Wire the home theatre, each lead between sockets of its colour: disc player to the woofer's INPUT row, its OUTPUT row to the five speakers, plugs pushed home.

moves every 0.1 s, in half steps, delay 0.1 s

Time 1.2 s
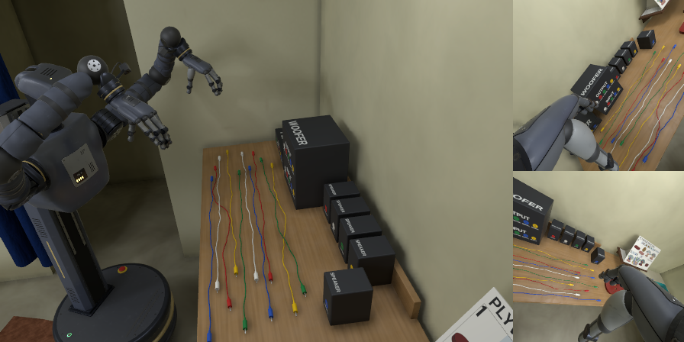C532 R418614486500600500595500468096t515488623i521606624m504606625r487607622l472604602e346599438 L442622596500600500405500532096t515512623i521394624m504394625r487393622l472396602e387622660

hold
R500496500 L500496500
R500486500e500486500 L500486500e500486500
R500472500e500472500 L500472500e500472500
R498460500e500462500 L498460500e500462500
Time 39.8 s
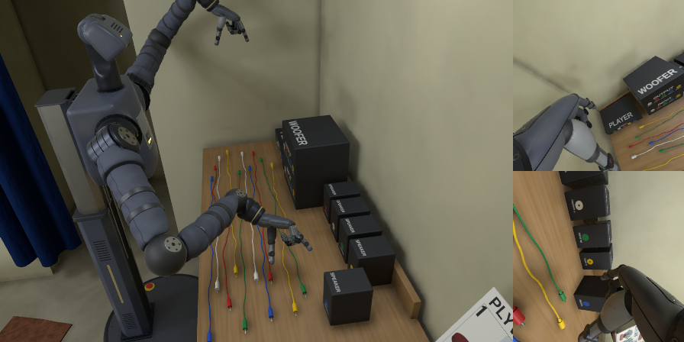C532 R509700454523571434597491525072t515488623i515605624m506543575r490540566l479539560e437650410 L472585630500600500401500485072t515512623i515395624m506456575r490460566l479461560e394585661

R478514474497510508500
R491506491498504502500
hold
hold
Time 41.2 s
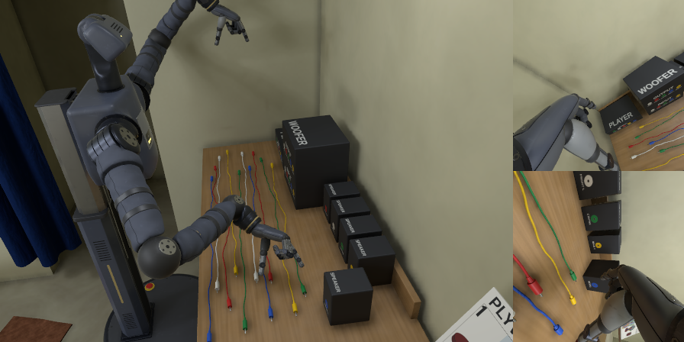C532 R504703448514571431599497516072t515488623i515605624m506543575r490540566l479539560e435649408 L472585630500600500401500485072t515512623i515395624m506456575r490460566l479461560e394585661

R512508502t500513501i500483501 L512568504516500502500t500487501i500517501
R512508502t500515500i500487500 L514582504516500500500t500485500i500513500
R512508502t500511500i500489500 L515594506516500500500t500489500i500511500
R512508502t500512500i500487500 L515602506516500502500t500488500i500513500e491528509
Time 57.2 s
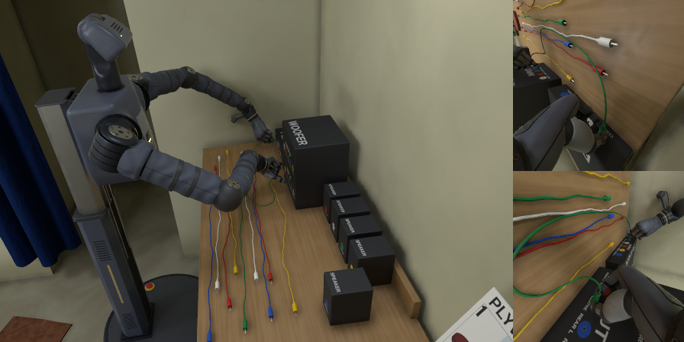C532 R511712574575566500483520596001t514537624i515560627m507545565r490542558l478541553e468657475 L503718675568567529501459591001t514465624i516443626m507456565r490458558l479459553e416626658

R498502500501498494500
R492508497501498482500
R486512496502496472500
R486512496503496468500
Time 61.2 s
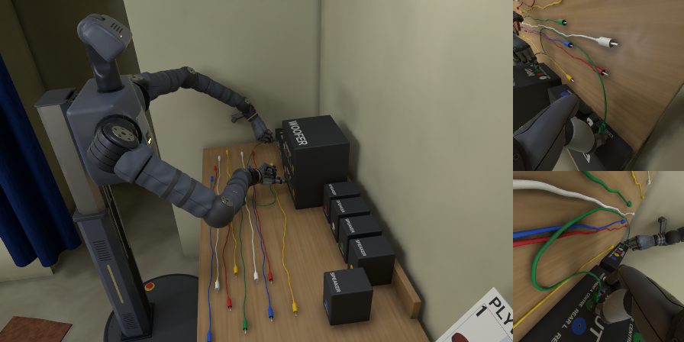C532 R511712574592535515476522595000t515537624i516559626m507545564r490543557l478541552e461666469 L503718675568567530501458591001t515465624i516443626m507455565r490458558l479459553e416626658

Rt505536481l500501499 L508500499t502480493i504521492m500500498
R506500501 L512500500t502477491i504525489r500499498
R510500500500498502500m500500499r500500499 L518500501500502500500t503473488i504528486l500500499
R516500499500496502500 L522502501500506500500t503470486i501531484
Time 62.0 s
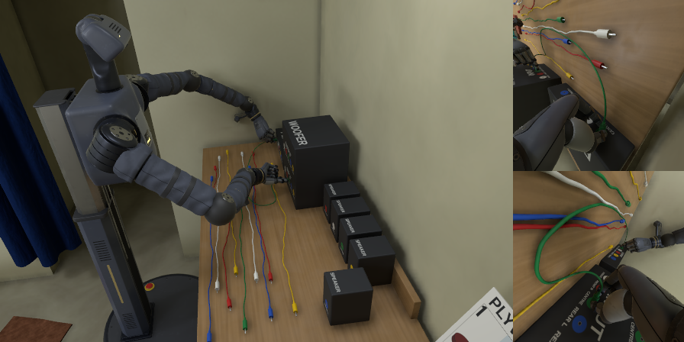C532 R513712574591536520471521593000t515538624i516559626m507545563r490543556l478542551e463664468 L507718676570567526505459591000t516462623i517442626m507455563r490457556l478458551e420630655

L532500501500504498500t503467483i507539477
R537506496 L532502501
R535506495
hold
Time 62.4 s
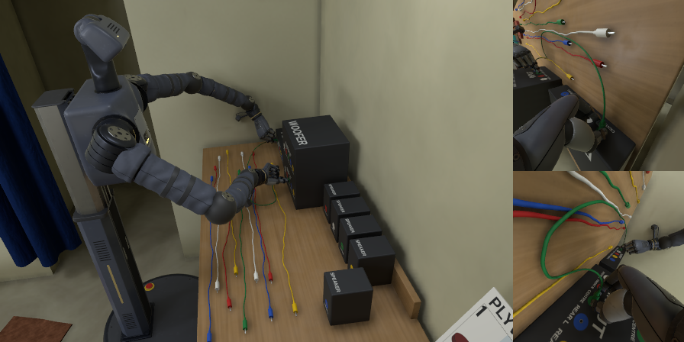C532 R515712574590537523468521593000t515540623i515561626m507545563r490543556l478542551e464662468 L508717676570567524508459591000t517460622i516440627m507455563r490457556l478458551e423631653

R529504494
hold
R521504497t504531483i508460478 L520502503
R508502499 L510502502
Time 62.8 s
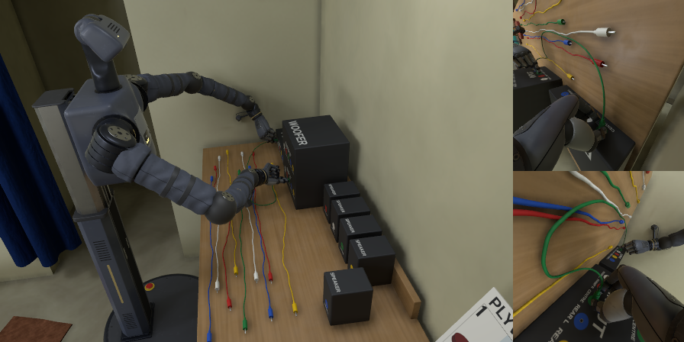C532 R515712573590537523468521593000t516541623i515562626m507545563r490543556l478542551e464662467 L508717675570567524508459591000t518458622i516439627m507455563r490457556l478458551e423631653

R502502500 L502502502
R498502500t504530484i508461479 L498500500t502472485i507540478
R496502499t502515494i503480493 L500500500t501486494i503521493
R496502499t501500500i500501500 L500500500t501500500i500499500
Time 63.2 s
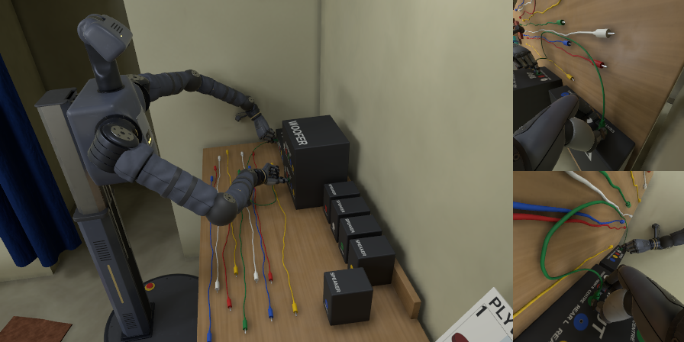C532 R514712573591536521470521593000t515541623i515561626m507545563r490543556l478542551e464663467 L507717675571566524508459591000t517459622i516439627m507455563r490457556l478458551e420629655

Rt500499500i500502500 Lt501501500i500498500
R498500500t501498500i500503500 L500500502t501502500i500497500
Rt501497499i500503499 Lt501503500i500497500
Rt501492500i500505499m500499503r500499502l500499502 Lt499508501i499495499m500500502r500501502l500501502
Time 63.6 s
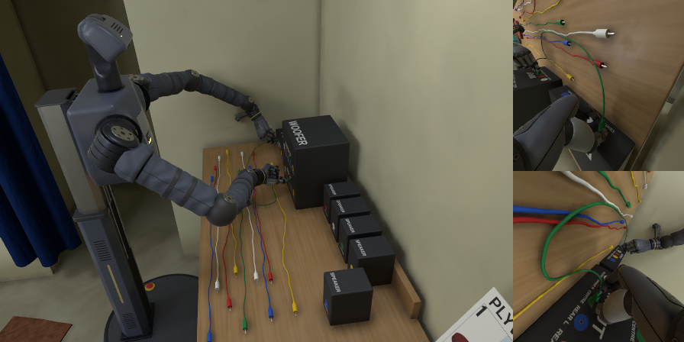C532 R514712573591536521470521593002t515538623i515564626m507545563r490543556l478542551e464663467 L507717675571566524508458591001t517462623i516435627m507455563r490457556l478458551e420629655

Rt500492500i500502499m500499504r500499504l500499503 Lt498508501i499497498m500503504r500501504l500501503
Rt500493501m499500507r500497505l501498506 L500500500i499500499m500501507r500503505l501503504
Ri500498500m499500506r500499506l500499504 Lt499504501m500500504r500501506l501501505
R500500498m500500502l500500503 L502500498t499502501i500502500m500500503r500500504
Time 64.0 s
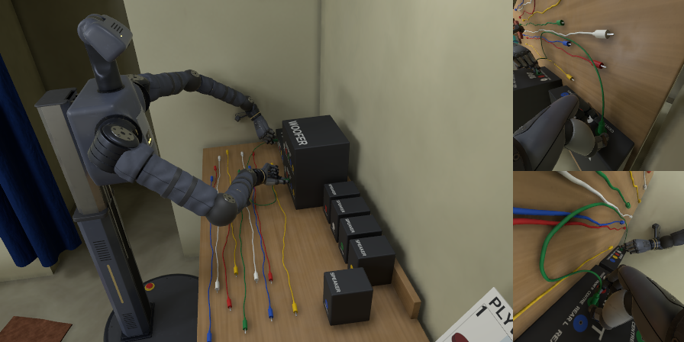C532 R514712574591536521470521593011t515529624i515567625m506544568r490540561l479540555e464663467 L507717676571566525508458591010t516470624i515433626m507457569r490460560l478461555e420629655

R496492497m500500502r500501503l500500502 L497492495m500500502r500500504l501500503
R490480496m500500504r500500503l501499503 L491480493i500502499r500500502l500500502
R486476488500502500500t500502500i500497499 L485474490500496498500t500499500m500500502r500500502
R484480471502506500500t500509498i501490497m500500501r500500499l501500500 L482478483498494498500m500500502r500500501l500500501
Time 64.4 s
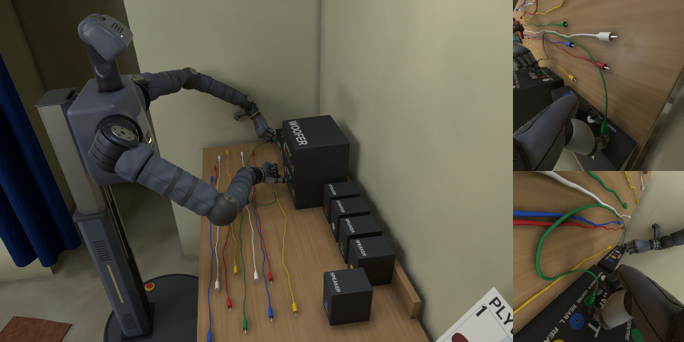C532 R512710573591536521470521593011t515528624i515566626m506544572r490541565l479539559e464662466 L506715675571566525507458591010t515471625i515435625m507457571r490460565l478461559e418627657

R484486449504514501500t500503499i500496499m500500501r499500500l501500500 L483484477496486497500i500501500m500500502
R487490429506522503500t500509498i501491498m500500498r500500498l500500498e476516446 L488488472495478495500m499499502
R491494418508530503500t500496501i499505501m500500501r500500501l500500501e469520442 L491490468493472493500
R496496412510534504500t500503500i500498500m500500499r500500499l500500499 L493494467493470493500
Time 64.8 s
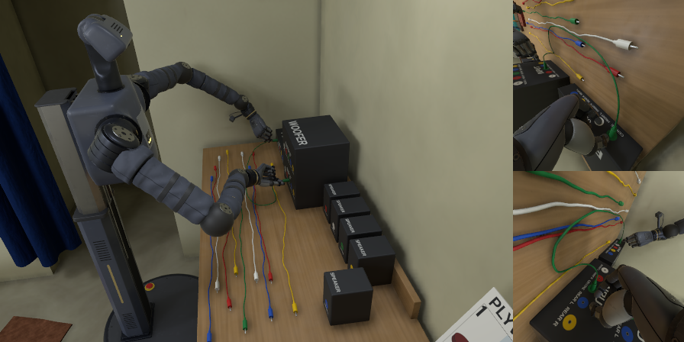C532 R510707561592537511481518597000t515536622i516557623m506544572r490540565l479539558e461664457 L503712670569565532494461592009t515471625i515435625m506457573r490460566l478461559e411622661

R496500410510536504500t500494502i499507502m500500502r500500502l500500501 L495496465493470493500
R498500409510536504500r500500501l500500501 L497496465493470493500m500500501
R498502409510536504500 L500498464493470493500
R500502409510536504500e464508456 L500498464493468493500
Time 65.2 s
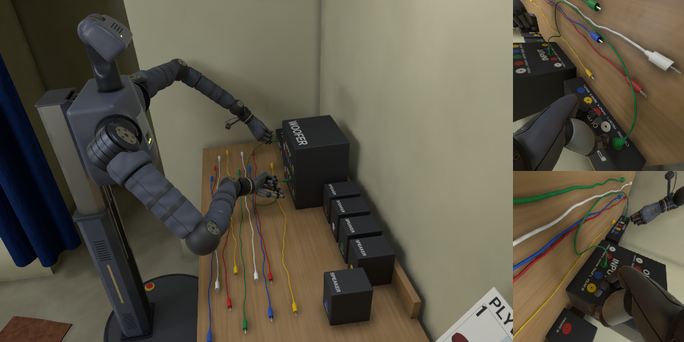C532 R509707540591540490507510599008t515531624i515563625m506544574r490540566l479539559e452669445 L502711663564563544471467590010t515471625i515435625m506457574r490460566l478461559e407619662

R502502409510536504500 L500498464493468493500
R502502409508536503500 L501498466495470493500
R502504409507536505500 L501500466495470493500e511502496
R502504409509536505500 L503500466493468493500e507512497
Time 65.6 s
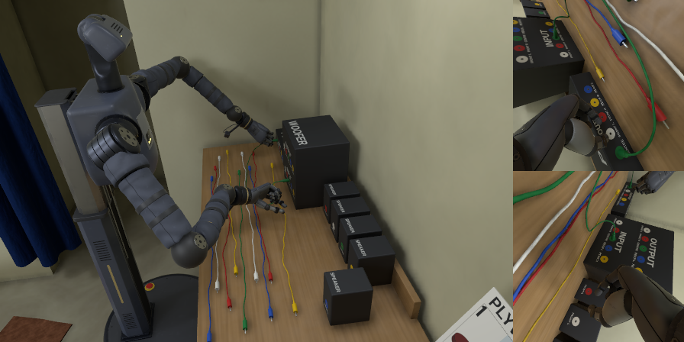C532 R509707520584545469532504595009t515530625i515564625m506544574r490540566l479539560e444670436 L502710656556562555449473582009t515471625i515435625m506457574r490460566l478461559e409616662

R502504409510536504500 L501502466493468493500e505522497
R504504410510536504500 L501502466493470493500e505524497
R506502408510536504500 L501500466493470493500e511522494
R504506408507536505500 L503502466493470493500
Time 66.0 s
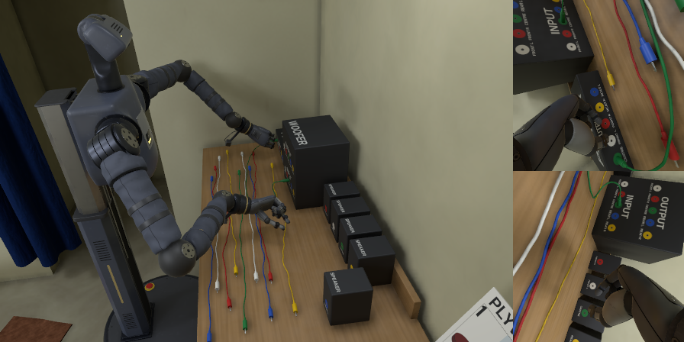C532 R509708499572551452556499583009t515530625i515564625m506544574r490540566l479539560e438669428 L501711649545563564430480569009t515471625i515435625m506457574r490460566l478461559e410620661

R504506408507536505500 L506500464495468491500
R506506408510536504500e484482471 L504502464495468493500
R506506408510536504500e486478472 L503504466493470493500
R506506408509536505500e486480474 L505504468493470493500
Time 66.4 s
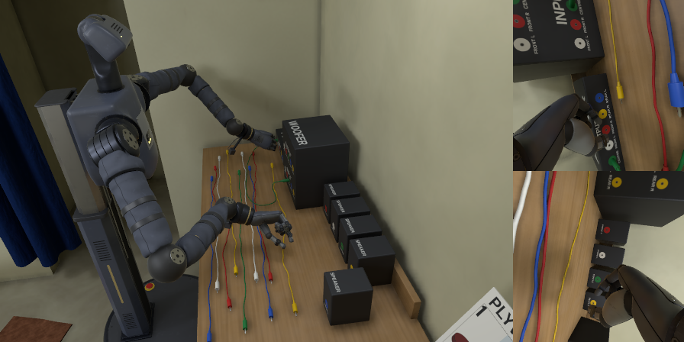C532 R509710478555556439576496565009t515530625i515564625m506544574r490540566l479539560e434666421 L502711642532564570415487551009t515471625i515435625m506457574r490460566l478461559e416624658

R506508408509536505500e486484475 L505504466493468493500
R506508408510534504500e488482476 L505504466495468493500
R509510406508534503500 L505506466495470493500
R509512406507536505500 L505506468493470493500
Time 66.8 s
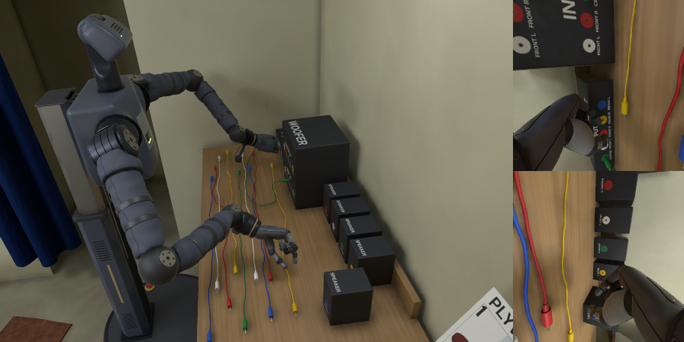C532 R510712458536563431590495542009t515530625i515564625m506544574r490540566l479539560e430662415 L502712635519566573405494530009t515471625i515435625m506457574r490460566l478461559e423629654

R506512410509536505500 L505508470493470493500
R507512414510536504500 L507510471495468493500
R507516426508532503500 L506514473495470493500
R505520444508526503500 L504520476495474493500
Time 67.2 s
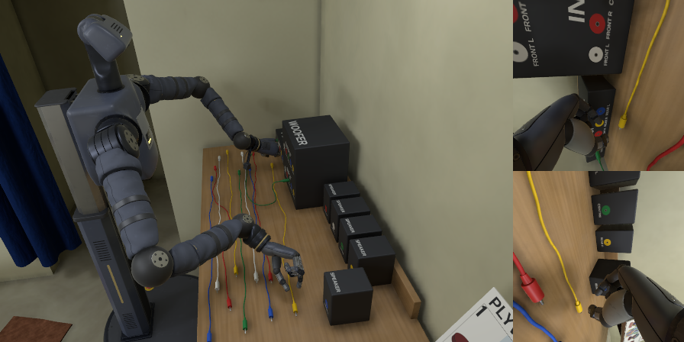C532 R511715439515569429599496516009t515530625i515564625m506544574r490540566l479539560e428659411 L503714628506569572400500508009t515471625i515435625m506457574r490460566l478461559e430635647

R503516468506518503500 L502516484497484495500
L501508494498494498500
hold
L498500502500500500500
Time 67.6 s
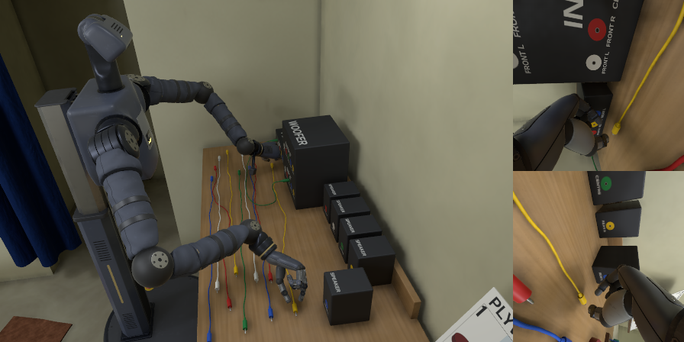C532 R511718433506571430600497506009t515530625i515564625m506544574r490540566l479539560e428659411 L503717625501571571400503498009t515471625i515435625m506457574r490460566l478461559e434639642

hold
R500510500 L500510500
R500524500e503506507 L500528502500498500500
R500532500e503508509 L498536502
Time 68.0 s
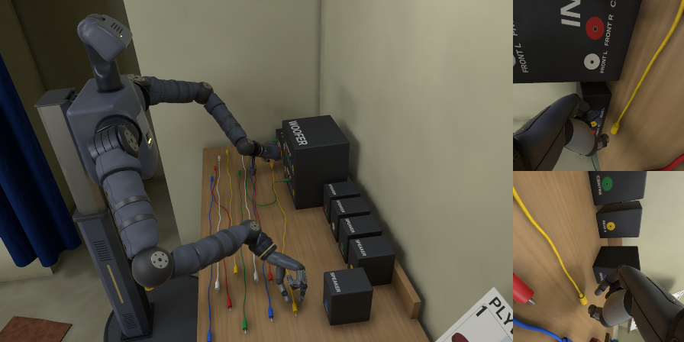C532 R511719433506571430600497506009t515530625i515564625m506544574r490540566l479539560e428659412 L503719625500571571400503497009t515471625i515435625m506457574r490460566l478461559e434640642

R502530500e502512510 L498534500
R500526500e501512508 L498524500
R498516500e501508506 L500516500
R498508500e499502504 L500508500
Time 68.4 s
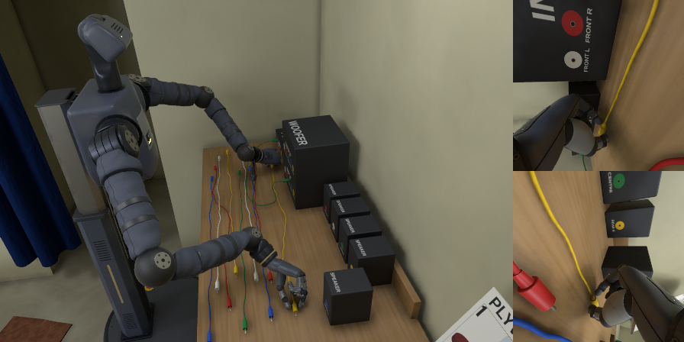C532 R511725433506571430600497506009t514530624i515564625m506544574r490540566l479539560e429662413 L503725626500571571400503497009t514471624i515435625m506457574r490460566l478461559e434643640

Rt501499500e500502502
hold
Rt502504500i501495500 Lt502495500i500504500
hold
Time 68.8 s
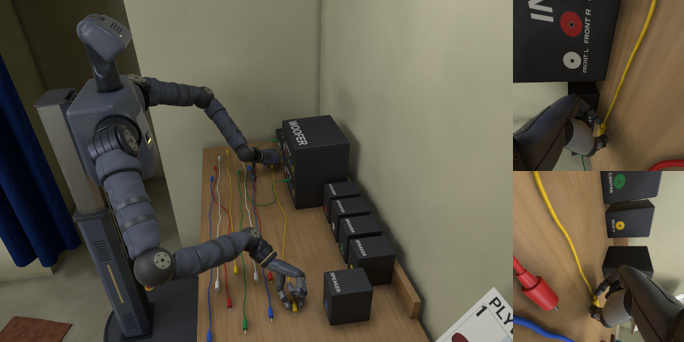C532 R511725433506571430600497506008t513530624i515564625m506544574r490540566l479539560e429662414 L503725625500571571400503497009t513470624i515435625m506457574r490460566l478461559e434644639

Ri501494500 Lt502494500i500505500
Rt501505500i501493499 Lt502494500i501506500
Ri501492499 Lt502494500i501506500
Rt501505500i501492499 Lt502494500i501507500
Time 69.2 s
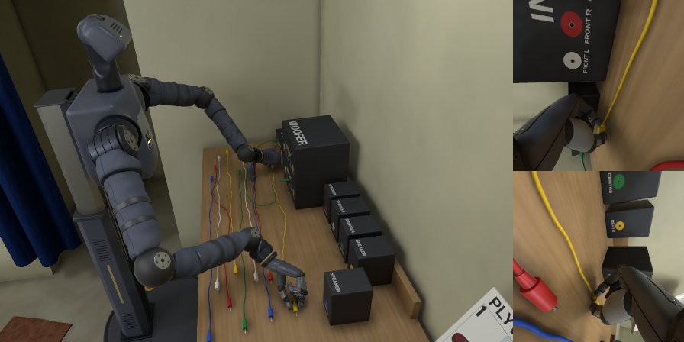C532 R511725433507571430600497506003t514535624i515561626m506544574r490540566l479539560e429662414 L503725625500571571400504497003t513465625i515438626m506457574r490460566l478461559e434644639

Rt502502499i501496499 Lt502498499i501506499
Rt502507498i502491497m500500498r500500499l500500499 Lt502493498i502509497m500500499
Rt502512496i502486495m500500497r500500497l501500497 Lt502488496i502514495m500500497r500500497l501500498
Rt502514495i503484494m500500497 L498506502t503484494i503517493
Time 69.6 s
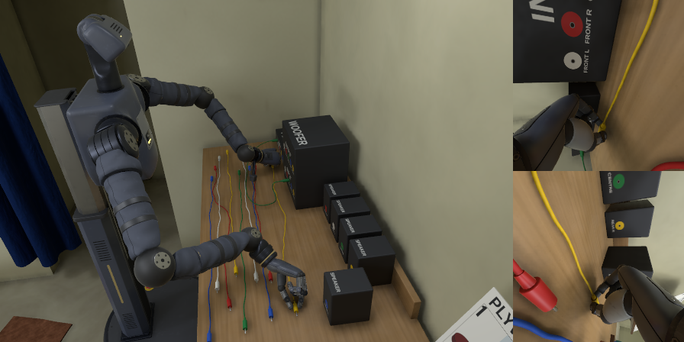C532 R511725433507571430600497506001t514536624i516560626m506544573r490540565l479539559e429662414 L503725625501570571400504497000t514463625i515440626m506457574r490460566l478461559e434644639

R498502502t502514495i503483494m500500497r500500497l501500497 L498504502i503517494m500500497r500500497l501499497
R497494504500498502500m500500497r500500497l501500498 L496494501500502502500i503518494m500500497r500500497
R496482512500494502500m500500497l500500498 L496484501500506502500t502486495m500500497l501500498
R492466527498486502500t502512496i502486495m500500497r500500497l500500498 L495476503502516502500t502487496i503515495m500500497r500500497l500500498e493474519
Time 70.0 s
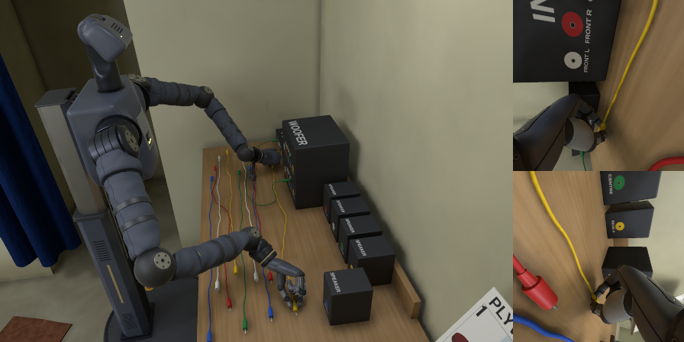C532 R511725433507571430600498507000t514536624i516558626m506544570r490540562l479539556e428662413 L503724625501571571400503498000t514463624i516441626m506456570r490460562l479460556e434643640

R487460545496478501500t501507498i501491497m500500497l500500498 L491476503503524505500t501491498i501510497m500500497l500500498
R484460564495470503500i501492498m500500497r500501497l500501498 L489476504503530505500t501493498i501508497m500500497r500499497l500500498
R482464578495464503500t501507498m500500497 L489478506503532505500t501492497m500500497l500499498
R478468590495462503500l500501499 L487480508503534505500t501491497m500499498
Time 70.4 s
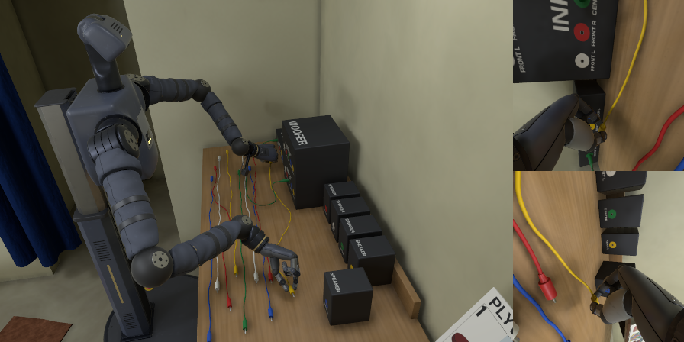C532 R509716445519569430597500526001t514536624i516559626m507544566r490541558l479540553e428659411 L501719626512569571401500517000t514464625i516441626m506456566r490459559l479460553e431638645

R477472596495462503500r499501500 L485482508503534505500i501508498r499499499
R476476600495462505500e518508515 L484480510503534505500
R478478600497462506500e521510520 L484482510503534505500
R480480602497462504500e521514523 L482484511503536505500
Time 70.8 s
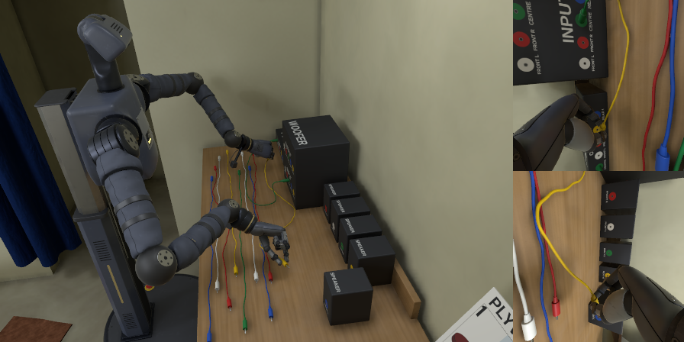C532 R505710466536567435585504552001t514536624i516559626m507544565r490542558l479541552e430660413 L499715628528568568409496541001t514464624i516441626m506455565r490458557l478459552e423632653

R478482600495464503500e522518530 L482486511503536505500
R478484600495464503500e525520532 L482484513503534505500
R480486602497462504500m500500501e527518537 L479486515503534505500
R480488602497462506500 L481488515503534505500
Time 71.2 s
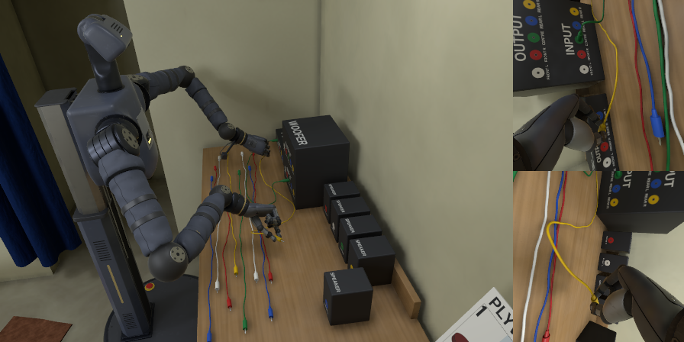C532 R501707488551567446568508573001t514536624i516559626m507544565r490542558l478541552e435664419 L496712630543567561423492563001t514464624i516441626m506455565r490458557l478459552e413626659

R482488600495462505500 L481490515503534505500
R484488601495462503500 L481490517503534505500
R484490601497462504500 L481490517503534505500
R486490601497462504500t501507498 L481490517503534505500
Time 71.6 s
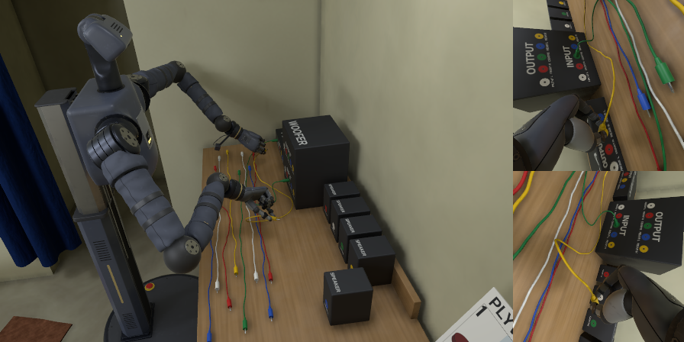C532 R497704511563567460544512589001t514536624i516559626m507544566r490542558l478541552e441668429 L492709633555567550442487580001t514464624i516441626m506455565r490458557l478459552e404621663

R488492601495462503500t501508498e544502555 L483492520503534505500
R490494602495462505500t501509497i502490496m500500499r500501499e546496558 L486494522503536505500
R495494598495462505500t501511497i502488496m500501498r500501498l500501499e543494559 L488496522503536505500
R500496593497462504500t502512496i502487495e540488553 L497498522503534505500
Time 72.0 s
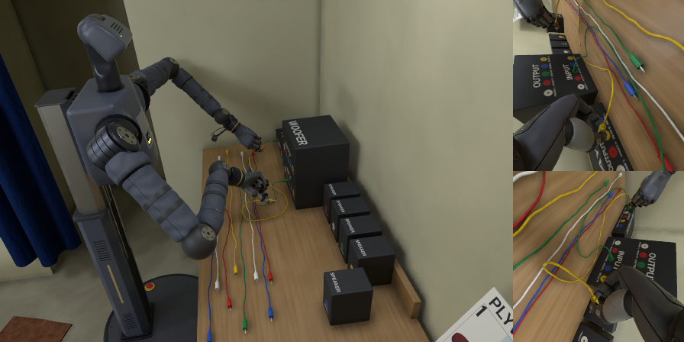C532 R495702533570568476517517597001t514535624i516558626m507544565r490542558l478541552e450669441 L489708637564568536466483592001t514464624i516441626m506455565r490458557l478459552e397617665

R505498582497464504500t502514495i502487495 L507502521503532505500
R515500559497470504500t502515495i502485495m500500499r500501499 L516504515501530504500
R521502536499476504500 L517504507501524504500
R514502516500486502500 L512502502502512502500
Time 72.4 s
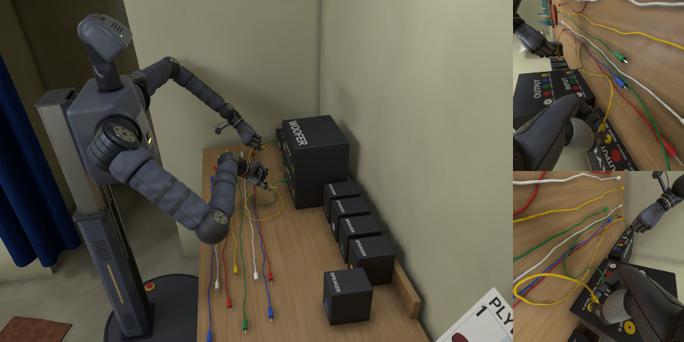C532 R497702550572569491493520598001t514536624i516558626m507545563r490543556l478542551e458665451 L491708640569569522488481597001t514464624i516441626m506455565r490458557l478459552e398616665

Rt502510497i502489496l500500499
Rt501507498i501493497
R500498498m500500501r500499501l501500501
Ri501493498m500499501
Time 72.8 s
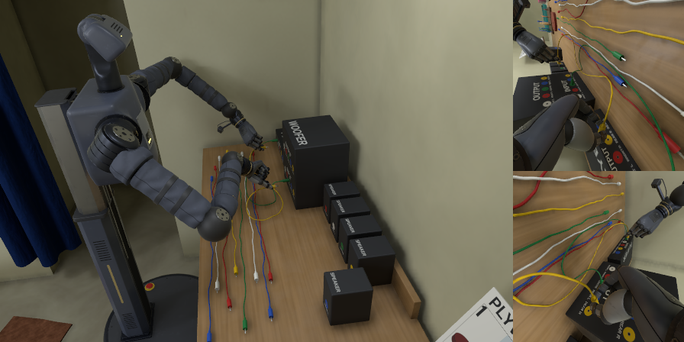C532 R498702551572569494489520597001t514536624i516558626m507545563r490543556l478542551e460664452 L491708640569569520491480598001t514464624i516441626m506455565r490458557l478459552e400617665

Rm500499502
hold
R500502498
hold
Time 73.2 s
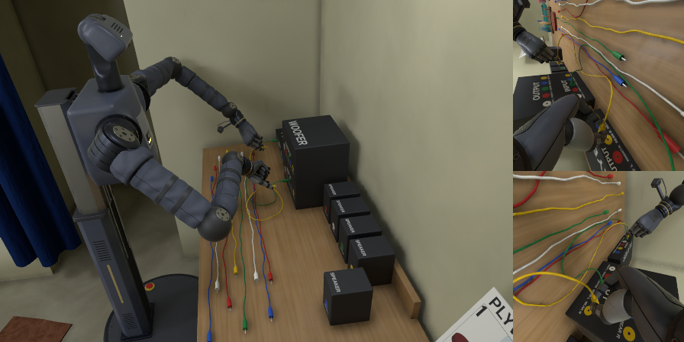C532 R499702551572569494489520597001t514536624i516559626m507544565r490542557l479542552e460663452 L492708640569569520491480598001t514464624i516441626m506455565r490458557l478459552e400617665

hold
R502502500 L504502501
R512516502 L516518500500502500500
R526532504500500502500 L530534503500504502500
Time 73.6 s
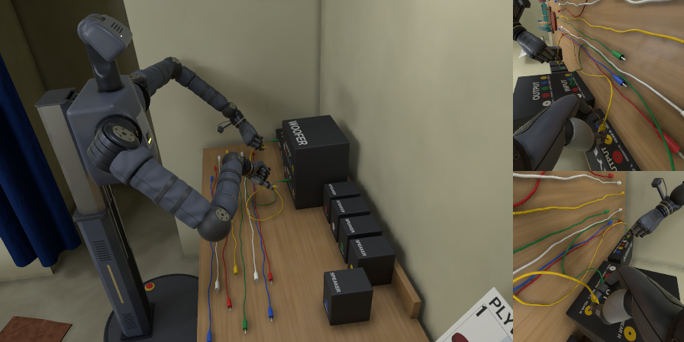C532 R499703551572569494489520597001t514536624i516559626m507544565r490542557l479542552e460664452 L492709640569569520491480598001t514464624i516441626m506455565r490458557l478459552e400617664

R536538506 L538540504
R538534504 L540536504500502502500
R534524503 L534524501
R528514502 L528512500
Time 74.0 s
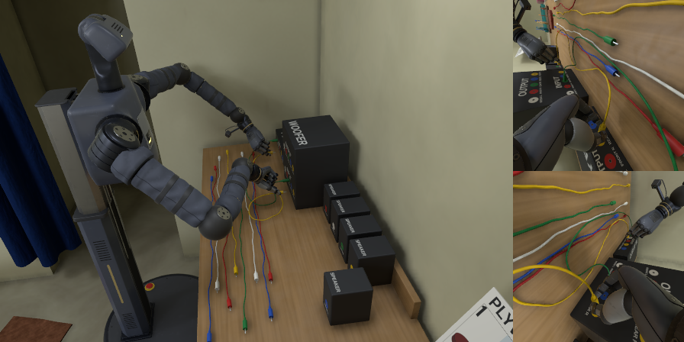C532 R506711552571570494489520597001t514536624i516559626m507544565r490542557l479542552e460664454 L500717641568571518494481598001t514464624i516441626m506455565r490458557l478459552e408623661

R522504501 L524504502
R520500501 L518502503
R516498502 L514500500
R512500502 L512498502
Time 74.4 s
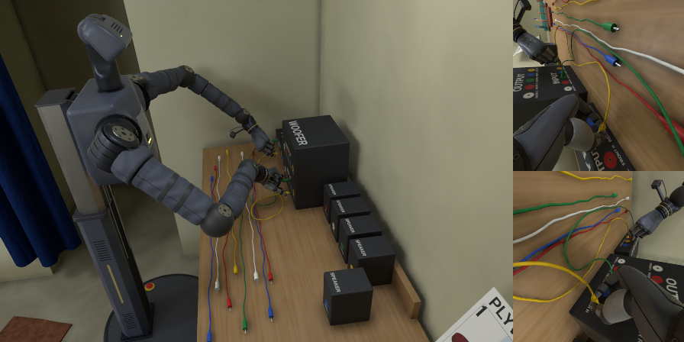C532 R511712552571570494489520597001t514536624i516559626m507544565r490542557l479542552e461663456 L505718642568571519494480598001t514464624i516441626m506455565r490458557l478459552e413625659

R510500502 L510498500
R508500501 L508500499
L506500501
R504500501i502491497r500500501l500499501 Li502510497
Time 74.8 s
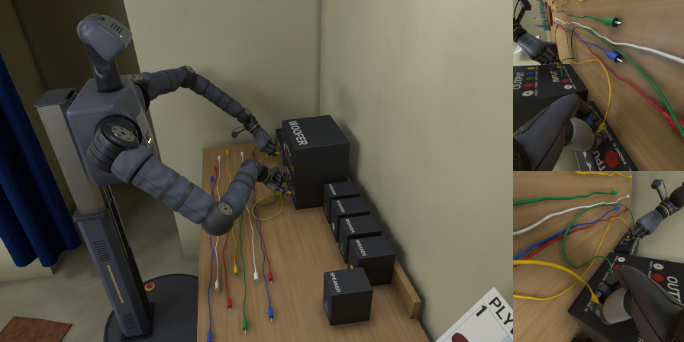C532 R513712553571570494489520597001t515536624i516559626m507544565r490542557l479542552e462663457 L507718642568571518494480598001t514464624i516441626m506455565r490458557l478459552e415626658

Rt501509498i502489497m500500499r500501500l500499500 Lt501490497i502511496r500499500
Rt501510497i502488496l500500499 Lt501488497i502513496m500500499r500499499l500499499
Rt501515495i502485494r500500499 Lt501484495i502517494
R504500499t502526489i504475488l501500500 L506498501t503473489i505526488
